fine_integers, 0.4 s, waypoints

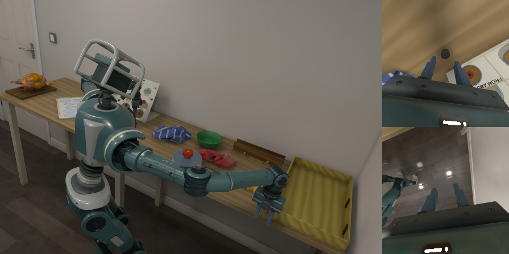R 469 -590 150, -1 0 -100, 44 -90 0, 40. L 374 554 77, 0 0 -100, 30 95 0, 44. Base. Camera -278 -1100 941, 50 73 -46, 85 -50 13
46928,-59031,15039,-30569,-7157,136,3971,37380,55423,7667,-4845,-31032,48,4357,0,0,0

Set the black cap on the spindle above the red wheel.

46925,-59044,15021,-30569,-7157,137,3971,37612,55318,1527,-4110,-31137,3,4357,7,-8,-2
